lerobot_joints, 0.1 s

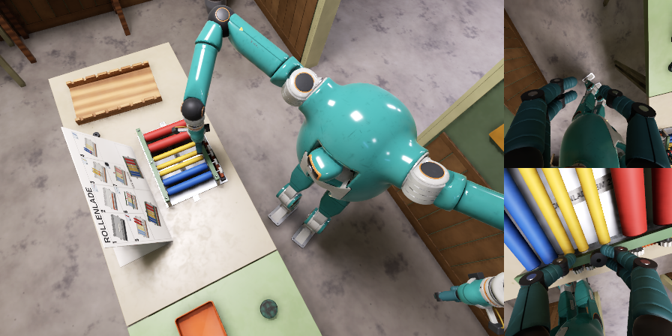R joints 90 108 -93 122 -83 69 -21, 340 -424 79, 0 0 -100, -60 -80 0, 39, tips 0 -26 146, 12 26 147, -12 34 147. L joints 112 124 -71 119 -61 110 -15, 255 447 310, 1 0 -100, 76 -65 1, 32, tips 0 25 145, 12 -24 147, -12 -24 147. Torso joints 469. Base. Camera 664 63 1147, -34 -24 -91, -69 73 7
{"right_j1.pos": 90.4, "right_j2.pos": 107.7, "right_j3.pos": -92.5, "right_j4.pos": 122.5, "right_j5.pos": -83.1, "right_j6.pos": 69.2, "right_j7.pos": -20.9, "right_grip.pos": 31, "right_thumb_x.pos": 0.0, "right_thumb_y.pos": -26.5, "right_thumb_z.pos": 145.5, "right_index_x.pos": 11.5, "right_index_y.pos": 25.9, "right_index_z.pos": 146.5, "right_middle_x.pos": -11.5, "right_middle_y.pos": 33.9, "right_middle_z.pos": 147.5, "left_j1.pos": 111.6, "left_j2.pos": 124.1, "left_j3.pos": -70.7, "left_j4.pos": 119.2, "left_j5.pos": -60.5, "left_j6.pos": 109.9, "left_j7.pos": -15.4, "left_grip.pos": 25, "left_thumb_x.pos": 0.0, "left_thumb_y.pos": 24.9, "left_thumb_z.pos": 145.3, "left_index_x.pos": 11.5, "left_index_y.pos": -23.9, "left_index_z.pos": 146.9, "left_middle_x.pos": -11.5, "left_middle_y.pos": -23.9, "left_middle_z.pos": 146.9, "t1.pos": 468.5, "forward.pos": 0.0, "left.pos": 0.0, "turn_left.pos": 0.0}

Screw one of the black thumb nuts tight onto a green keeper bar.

{"right_j1.pos": 89.6, "right_j2.pos": 110.1, "right_j3.pos": -92.7, "right_j4.pos": 123.3, "right_j5.pos": -82.9, "right_j6.pos": 68.4, "right_j7.pos": -22.3, "right_grip.pos": 29, "right_thumb_x.pos": 0.0, "right_thumb_y.pos": -27.5, "right_thumb_z.pos": 145.5, "right_index_x.pos": 11.5, "right_index_y.pos": 25.8, "right_index_z.pos": 146.6, "right_middle_x.pos": -11.5, "right_middle_y.pos": 23.6, "right_middle_z.pos": 146.4, "left_j1.pos": 111.6, "left_j2.pos": 124.0, "left_j3.pos": -70.7, "left_j4.pos": 119.2, "left_j5.pos": -60.5, "left_j6.pos": 109.9, "left_j7.pos": -15.3, "left_grip.pos": 25, "left_thumb_x.pos": 0.0, "left_thumb_y.pos": 24.7, "left_thumb_z.pos": 145.5, "left_index_x.pos": 11.5, "left_index_y.pos": -23.5, "left_index_z.pos": 147.0, "left_middle_x.pos": -11.5, "left_middle_y.pos": -23.5, "left_middle_z.pos": 147.0, "t1.pos": 468.5, "forward.pos": -0.1, "left.pos": 0.0, "turn_left.pos": 0.0}
